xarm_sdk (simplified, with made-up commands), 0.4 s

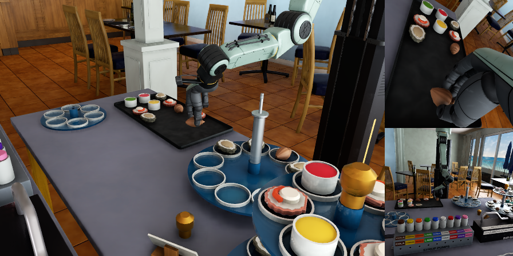R 589 56 70, 0 0 -100, -7 -100 0, 28, tips 20 32 149, 31 80 150, 8 77 150, -13 51 67. Base. Camera 903 1034 517, -27 -86 -43, -96 29 1
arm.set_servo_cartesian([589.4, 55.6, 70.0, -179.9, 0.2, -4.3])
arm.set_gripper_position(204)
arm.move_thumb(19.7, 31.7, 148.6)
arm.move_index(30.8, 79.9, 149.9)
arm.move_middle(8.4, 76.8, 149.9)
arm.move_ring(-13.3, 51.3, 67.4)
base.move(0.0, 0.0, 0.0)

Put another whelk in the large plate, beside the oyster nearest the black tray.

arm.set_servo_cartesian([594.7, 84.9, 77.6, -180.1, -0.1, 13.3])
arm.set_gripper_position(93)
arm.move_thumb(20.5, 43.7, 145.7)
arm.move_index(29.9, 72.9, 148.2)
arm.move_middle(8.0, 72.0, 147.7)
arm.move_ring(-13.3, 50.5, 67.9)
base.move(-0.1, 0.0, 0.0)
